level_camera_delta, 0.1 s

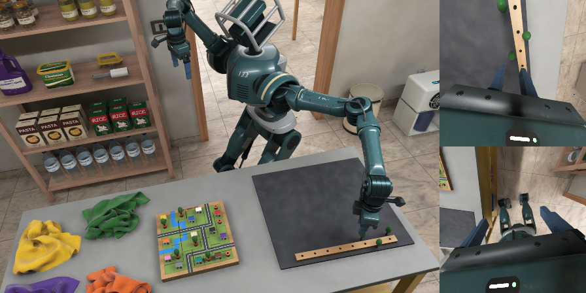R -205 685 1186, 0 100 0, -51 0 86, 110. L 402 990 618, 0 100 1, -25 1 -97, 30. Base. Camera 1090, -5 69 72, 100 8 0

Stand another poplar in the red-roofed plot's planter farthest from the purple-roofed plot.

R500500500 L514514500500500500500 B500500500
